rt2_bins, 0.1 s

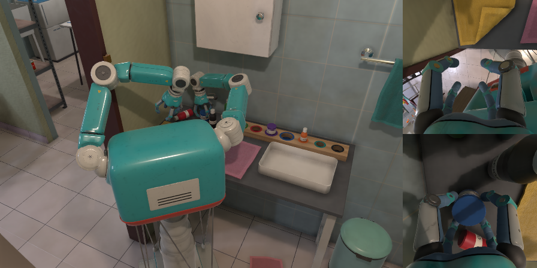R 557 -305 41, -8 -11 -99, -16 98 -10, 53, tips 0 -37 123, 34 0 124, 0 30 124, -33 0 123. L 269 -56 275, 34 30 -89, 1 -95 -31, 56, tips 0 34 123, 35 0 123, 0 -35 123, -35 0 123. Base. Camera -925 95 1020, 78 -20 -59, -27 -96 -3

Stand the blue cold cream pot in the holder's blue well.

0 128 128 129 128 128 128 183 128 134 126 119 128 125 128 120 125 136 128 125 128 128 128 128 128 128 142 128 128 128 128 128 128 128 128 128 128 128 128 128 128 128
